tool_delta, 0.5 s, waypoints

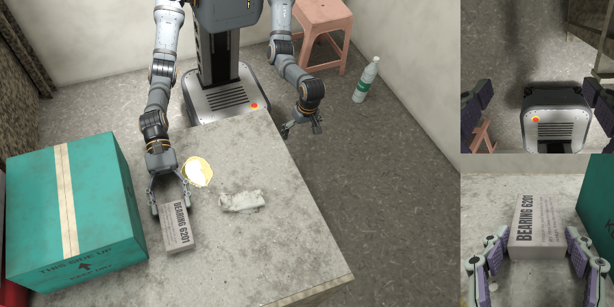R -143 781 351, 26 27 -93, -96 0 -27, 70. L 261 997 739, 0 100 0, -95 0 -32, 106. Camera 1590, 1 84 55, 100 -1 0

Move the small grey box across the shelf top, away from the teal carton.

R488506453508501498494 L500500500500500500500
